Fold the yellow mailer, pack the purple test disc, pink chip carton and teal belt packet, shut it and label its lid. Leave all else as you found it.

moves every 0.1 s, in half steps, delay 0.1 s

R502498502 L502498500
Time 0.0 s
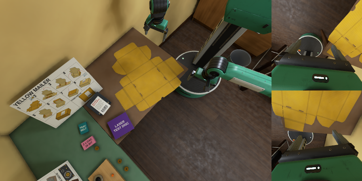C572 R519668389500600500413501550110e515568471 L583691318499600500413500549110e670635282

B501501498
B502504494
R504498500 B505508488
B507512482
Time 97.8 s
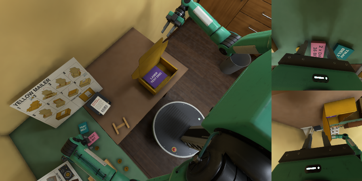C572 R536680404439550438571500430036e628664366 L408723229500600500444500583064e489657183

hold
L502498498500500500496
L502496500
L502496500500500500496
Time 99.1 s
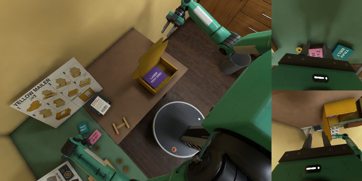C572 R536680404439550438571500430036e628664366 L408722229500600500444500583047e489657183

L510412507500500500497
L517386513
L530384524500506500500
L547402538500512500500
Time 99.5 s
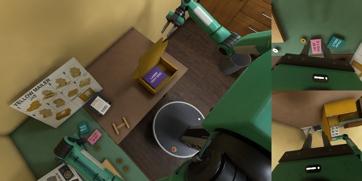C572 R536680404439550438571500430036e628664366 L410703231500600500444500583044e488655179

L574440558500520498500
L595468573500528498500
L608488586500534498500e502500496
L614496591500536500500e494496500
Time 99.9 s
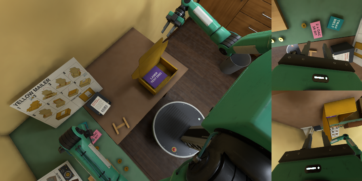C572 R536680404439550438571500430036e628664366 L426692244499600500458500591044e489655178

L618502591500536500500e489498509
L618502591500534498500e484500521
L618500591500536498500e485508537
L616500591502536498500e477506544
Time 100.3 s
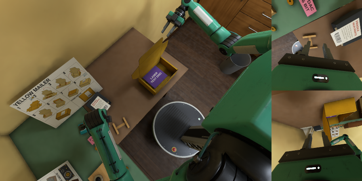C572 R536680404439550438571500430036e628664366 L449692263499600499482501598044e487654179

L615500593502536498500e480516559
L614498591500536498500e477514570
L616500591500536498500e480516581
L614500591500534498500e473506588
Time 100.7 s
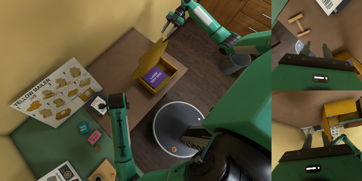C572 R536680404439550438571500430036e628664366 L472692282500600499508501600044e483657190

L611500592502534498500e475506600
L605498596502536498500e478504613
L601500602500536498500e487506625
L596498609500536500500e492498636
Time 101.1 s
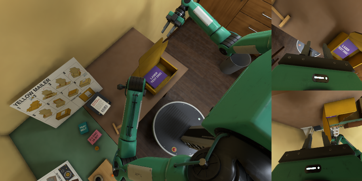C572 R536680404439550438571500430036e628664366 L494692302500600500533500594044e478659210

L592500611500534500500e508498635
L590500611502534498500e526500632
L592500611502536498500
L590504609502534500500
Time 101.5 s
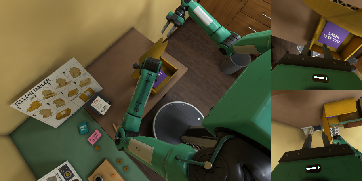C572 R536680404439550438571500430036e628664366 L513693326500600499555500583044e479659238

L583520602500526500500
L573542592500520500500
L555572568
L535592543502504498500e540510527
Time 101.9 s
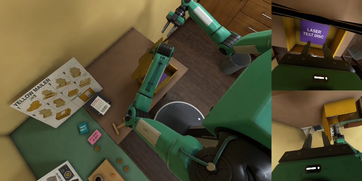C572 R537680405439550438571500430036e628664366 L530699347499600499570501572044e491658262

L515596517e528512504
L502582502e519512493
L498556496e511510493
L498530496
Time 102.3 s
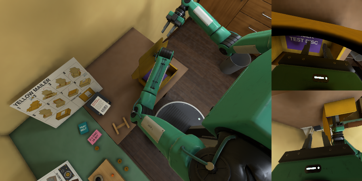C572 R537680404439550438571500430036e628664365 L533717351500600499570501571044e498660265

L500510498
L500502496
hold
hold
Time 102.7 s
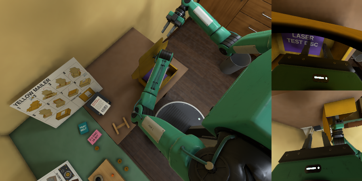C572 R537680404439550438571500430036e628665366 L533719351500600500570500571044e498661264

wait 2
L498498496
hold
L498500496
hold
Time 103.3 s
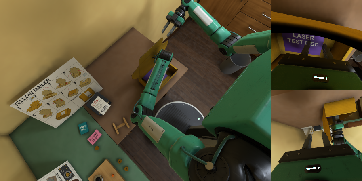C572 R537680404439550438571500430036e628665366 L533719351500600500570500571044e498661264

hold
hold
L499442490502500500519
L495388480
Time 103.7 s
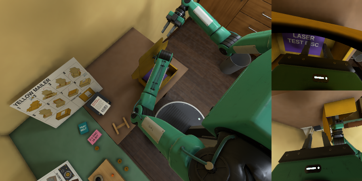C572 R537680404439550438571500430036e628665366 L533719351500600499570500571044e498661264

L486364467
L473380452498498500500e455480487
L456424439498488500500
L441470427498478500500
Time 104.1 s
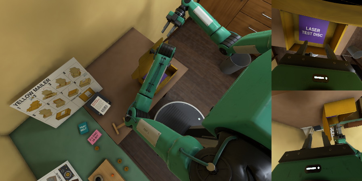C572 R537680404439550438571500430036e628665366 L529694344500600500569500572063e491658261

L427498408500466500500
L415502395500460500500
L408504387500456500500e459502375
L406504387498456500500
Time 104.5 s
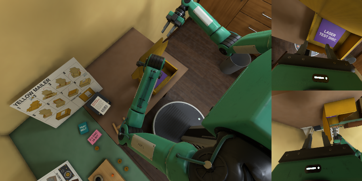C572 R537680404439550438571500430036e628665366 L513693325500600500549499587063e483660242

L404504387498454502500
L406504389500456500500
L404502395500456500500
L399502400500456500500e478460384
